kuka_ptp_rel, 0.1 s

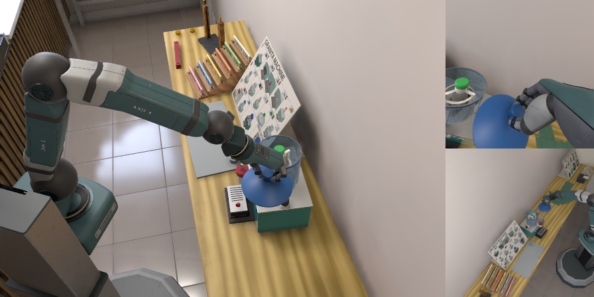R joints 72 13 109 21 12, 249 -521 1140, 13 2 -99, 14 -99 0, 17, tips 15 31 124, 24 64 125, 6 62 125. Torso joints 692. Base. Camera -386 -654 1954, 63 25 -74, 31 -95 -6

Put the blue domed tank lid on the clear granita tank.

PTP_REL {A1 -2.58, A2 1.62, A3 -3.00, A4 1.46, A5 -0.17}
GRIP(1.9)
